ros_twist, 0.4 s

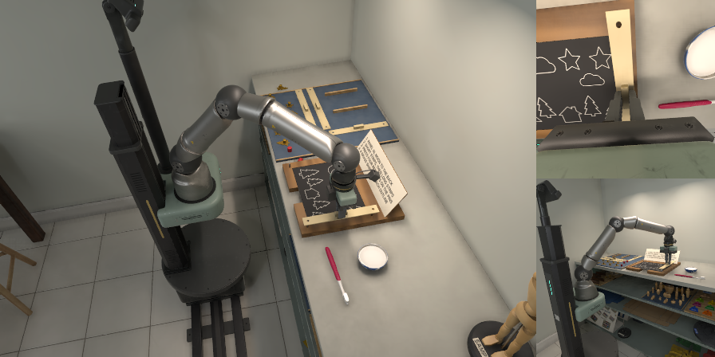R 504 -378 65, 0 0 -100, 0 -100 0, 11. Base. Camera 232 -1123 1010, 6 70 -71, 98 -16 -8

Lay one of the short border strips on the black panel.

twist: {linear: {x: -0.002, y: -0.004, z: -0.018}, angular: {x: 0.00, y: 0.00, z: 0.00}}
gripper: {position: 0.000}
cmd_vel: {linear: {x: 0.000, y: 0.000}, angular: {z: 0.000}}
